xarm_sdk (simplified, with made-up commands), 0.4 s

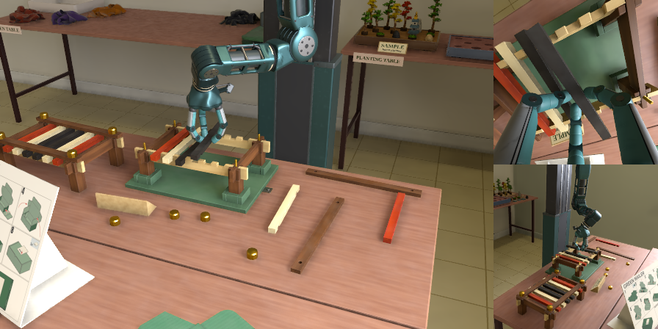R 189 -172 887, 1 0 -100, 81 58 0, 20, tips 0 -16 150, 20 12 152, -13 8 150. Base. Camera 1303 400 1466, -82 -33 -47, -37 93 0
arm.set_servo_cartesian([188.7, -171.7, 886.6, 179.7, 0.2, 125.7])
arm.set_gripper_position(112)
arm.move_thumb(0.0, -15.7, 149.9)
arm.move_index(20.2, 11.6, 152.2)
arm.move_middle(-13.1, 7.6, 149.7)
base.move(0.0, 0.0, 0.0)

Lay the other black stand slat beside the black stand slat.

arm.set_servo_cartesian([174.7, -178.0, 878.2, 179.7, 0.0, 120.4])
arm.set_gripper_position(26)
arm.move_thumb(0.0, -11.8, 148.2)
arm.move_index(7.9, 4.5, 146.8)
arm.move_middle(-7.1, 4.5, 146.6)
base.move(-0.1, 0.0, 0.0)
